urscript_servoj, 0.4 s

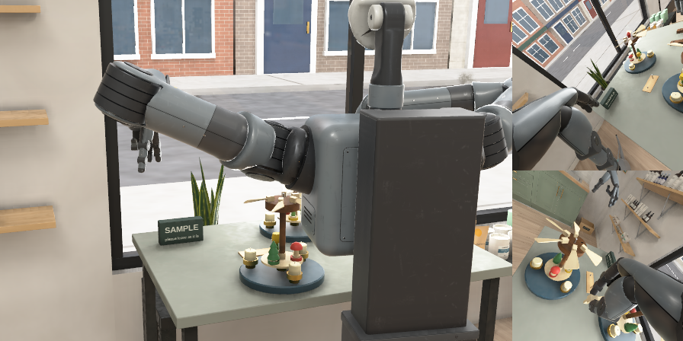R joints 87 72 -79 122 104 -46 -7, 507 -44 238, -1 0 -100, 29 96 0, 0, tips 16 33 123, 24 56 125, 6 45 63, -14 43 57. L joints 68 130 -67 125 118 -47 -4, 457 438 312, 0 0 -100, -96 27 0, 96, tips 17 10 123, 29 -103 124, 6 -103 124, -13 -40 66. Torso joints 675. Base. Camera -1096 447 670, 96 -17 -24, -17 -98 1
servoj([1.5153, 1.2506, -1.3713, 2.1354, 1.8145, -0.8026, -0.1201]) # right
rq_move(254) # right
set_thumb([0.016, 0.033, 0.123]) # right
set_index([0.024, 0.056, 0.125]) # right
set_middle([0.006, 0.045, 0.063]) # right
set_ring([-0.014, 0.043, 0.057]) # right
servoj([1.1946, 2.2772, -1.1692, 2.1901, 2.0629, -0.8167, -0.0747]) # left
rq_move(0) # left
set_thumb([0.017, 0.010, 0.123]) # left
set_index([0.029, -0.103, 0.124]) # left
set_middle([0.006, -0.103, 0.124]) # left
set_ring([-0.013, -0.040, 0.066]) # left
set_torso([0.675])
set_base([0.000, 0.000, 0.0000])

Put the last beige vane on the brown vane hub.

servoj([1.5775, 0.9133, -1.2531, 1.9094, 2.0385, -0.9871, -0.4701]) # right
rq_move(255) # right
set_thumb([0.017, 0.042, 0.121]) # right
set_index([0.023, 0.047, 0.122]) # right
set_ring([-0.013, 0.042, 0.056]) # right
servoj([1.1943, 2.2778, -1.1704, 2.1908, 2.0639, -0.8153, -0.0757]) # left
set_ring([-0.013, -0.041, 0.065]) # left
set_base([0.000, 0.000, -0.0001])
